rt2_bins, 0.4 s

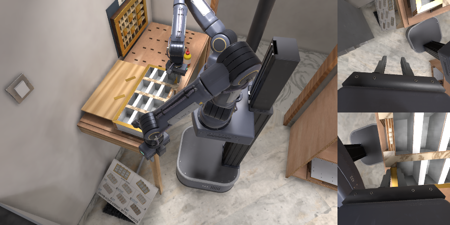R 286 -98 921, 0 0 -100, 98 -19 0, 17. L 279 425 1052, 0 -1 -100, -58 -81 1, 40. Base. Camera 151 770 1879, 12 -55 -83, -98 -19 -2

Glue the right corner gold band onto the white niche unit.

0 128 128 123 128 128 128 183 128 128 128 128 128 128 163 128 128 128
